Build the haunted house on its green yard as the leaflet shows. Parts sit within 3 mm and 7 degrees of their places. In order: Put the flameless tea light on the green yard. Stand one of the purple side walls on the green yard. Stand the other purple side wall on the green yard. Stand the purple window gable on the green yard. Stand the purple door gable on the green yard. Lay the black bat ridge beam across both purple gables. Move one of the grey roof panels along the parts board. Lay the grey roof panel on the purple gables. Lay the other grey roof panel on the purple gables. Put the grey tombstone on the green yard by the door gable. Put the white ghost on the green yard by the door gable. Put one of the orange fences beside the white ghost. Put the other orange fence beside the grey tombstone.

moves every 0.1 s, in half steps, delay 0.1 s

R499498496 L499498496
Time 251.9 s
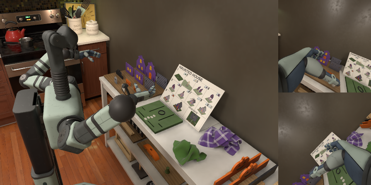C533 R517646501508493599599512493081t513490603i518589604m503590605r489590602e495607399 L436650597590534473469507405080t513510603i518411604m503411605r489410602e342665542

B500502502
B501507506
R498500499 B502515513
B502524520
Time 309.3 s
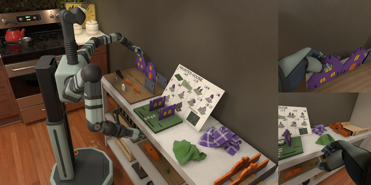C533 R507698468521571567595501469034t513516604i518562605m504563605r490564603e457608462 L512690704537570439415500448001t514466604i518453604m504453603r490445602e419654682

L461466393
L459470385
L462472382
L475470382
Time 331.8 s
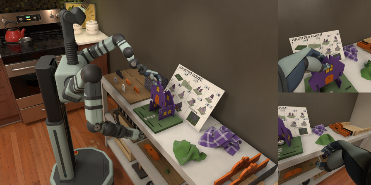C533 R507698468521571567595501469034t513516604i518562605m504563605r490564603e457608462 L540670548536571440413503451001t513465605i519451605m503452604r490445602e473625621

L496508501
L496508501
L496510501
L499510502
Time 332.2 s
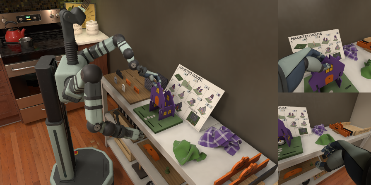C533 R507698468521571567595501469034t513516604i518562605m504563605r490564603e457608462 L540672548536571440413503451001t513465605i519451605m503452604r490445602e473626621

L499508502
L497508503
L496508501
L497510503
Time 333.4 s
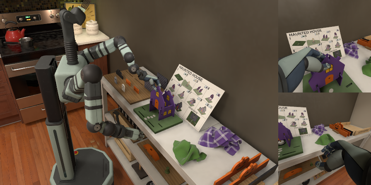C533 R507698468521571567595501469034t513516604i518562605m504563605r490564603e457608462 L540679548536571440413503451001t513465605i519451605m503452604r490445602e475629621

Le504512501
L497500503
hold
L496498501
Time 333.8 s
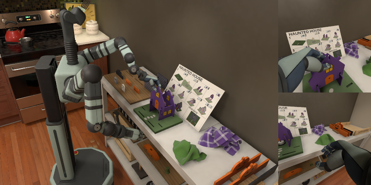C533 R507698468521571567595501469034t513516604i518562605m504563605r490564603e457608462 L540680548536571440413503451001t513465605i519451605m503452604r490445602e475631622

hold
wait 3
L499500502
L498504501
L500506500
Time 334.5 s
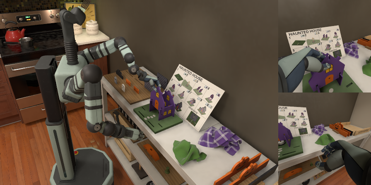C533 R507698468521571567595501469034t513516604i518562605m504563605r490564603e457608462 L540680548536571440413503451001t513465605i519451605m503452604r490445602e475631621

L500506500
L499506502
L497506503
L497506503
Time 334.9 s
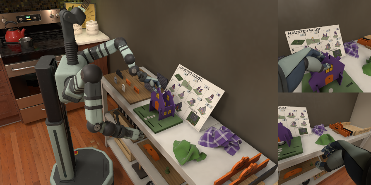C533 R507698468521571567595501469034t513516604i518562605m504563605r490564603e457608462 L541682548536571440413503451001t513465605i519451605m503452604r490445602e476632621

L497508503
L496508501
L496508501
L496510501
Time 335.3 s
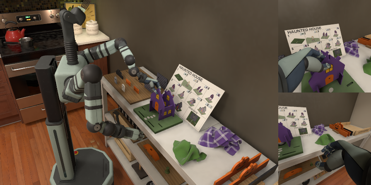C533 R507698468521571567595501469034t513516604i518562605m504563605r490564603e457608462 L540684548536571440413503451001t513465605i519451605m503452604r490445602e476633621

L497510503
L499510502
L499508502
L496510501
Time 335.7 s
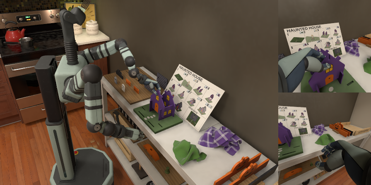C533 R507698468521571567595501469034t513516604i518562605m504563605r490564603e457608462 L540686548536571440413503451001t513465605i519451605m503452604r490445602e477634621

L496510501
L497510503
L497510503
L497510503
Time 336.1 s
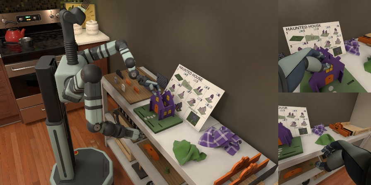C533 R507698468521571567595501469034t513516604i518562605m504563605r490564603e457608462 L540689548536571440413503451001t513465605i519451605m503452604r490445602e477635621

L498508501
L498508501
L496510501
L497510503
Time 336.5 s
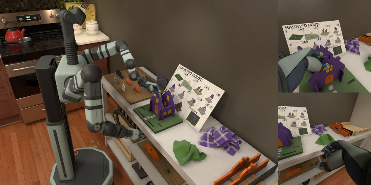C533 R507698468521571567595501469034t513516604i518562605m504563605r490564603e457608462 L541691548536571440413503451001t513465605i519451605m503452604r490445602e478636621

L497508503
L497506503
hold
L498500501
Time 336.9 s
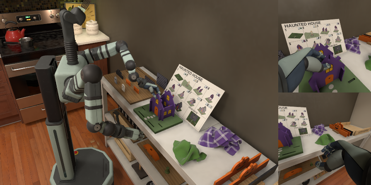C533 R507698468521571567595501469034t513516604i518562605m504563605r490564603e457608462 L540693548536571440413503451001t513465605i519451605m503452604r490445602e478637621

hold
hold
L497498503
hold
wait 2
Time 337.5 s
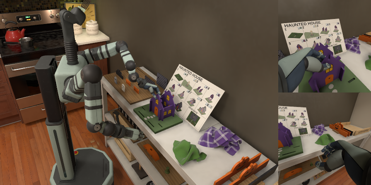C533 R507698468521571567595501469034t513516604i518562605m504563605r490564603e457608462 L540694548536571440413503451002t513466605i519451605m503452604r490445602e478638621

Lt499498499i500503499m500503499
Lt501500500i500501500m500501500
Lt500501500i500499500m500499500r500499500
hold
Lt500500499i500498500m500498500r500498500
Lt500501500r500498500
Lt500505500i500495500m500495500r500495500
Lt499510500i500492500m500492500r500492500
Lt500513500i499489500m500489501r500490500
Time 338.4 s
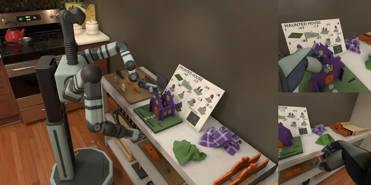C533 R507698468521571567595501469034t513516604i518562605m504563605r490564603e457608462 L540694548536571440413503451009t513470605i519447605m503448605r490441602e478637621

Lt500513500i499489500m501488501r500489500
Li499493500m501492501r500494500
Li500498500m501497500
Li500501500m500501500r500501500
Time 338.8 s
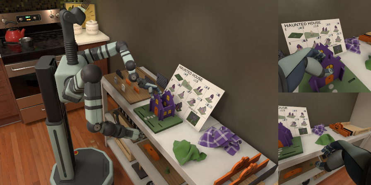C533 R507698468521571567595501469034t513516604i518562605m504563605r490564603e457608462 L540694548536571440413503451034t513483605i518436605m503436606r490430602e478637621

Lr500502500
L497494503r500503500
L497488503r500503500
L495476510r500503500
L490462517r500503500
